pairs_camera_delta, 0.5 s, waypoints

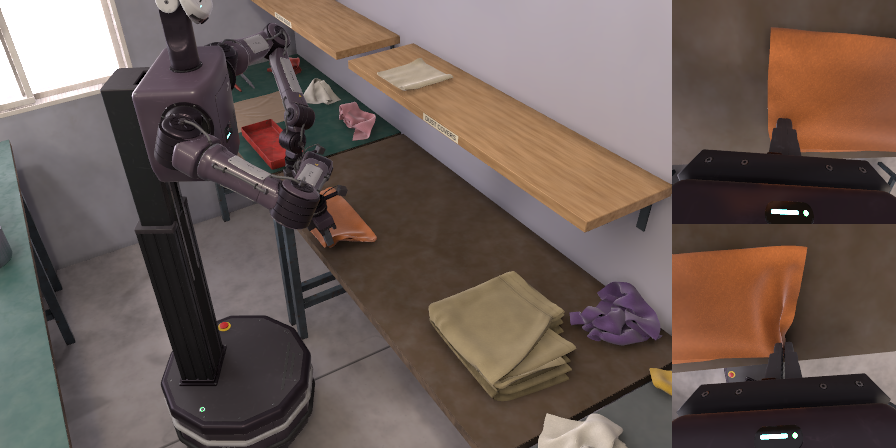R -21 47 1858, 27 71 65, 43 51 -74, 2. L -107 -87 2085, 13 82 56, 39 47 -79, 0. Base. Camera 1176, -7 -80 -59

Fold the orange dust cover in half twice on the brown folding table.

R: position x=+0 y=+0 z=+0 rotation rx=+0.0 ry=-0.3 rz=+0.4 grip=+3 | L: position x=+1 y=-11 z=-8 rotation rx=+0.1 ry=+0.0 rz=+0.0 | base forward=+0 left=+0 turn_left=+0.0
